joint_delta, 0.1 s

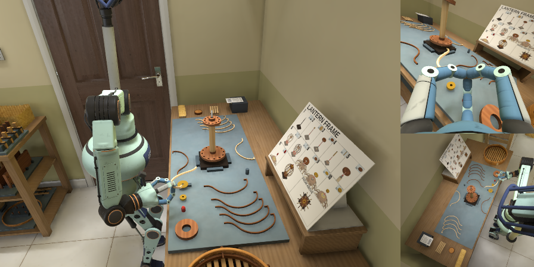R joints 83 64 98 65 98 -66, 237 -357 143, 83 55 -8, 53 -83 -19, 5, tips 0 -10 131, 7 2 131, -12 7 133. Torso joints 307. Base. Camera 318 -1151 851, 4 85 -52, 100 -7 -5

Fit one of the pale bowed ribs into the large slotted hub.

R455433500446503434495t500503497i493502497m511493493 B500500500
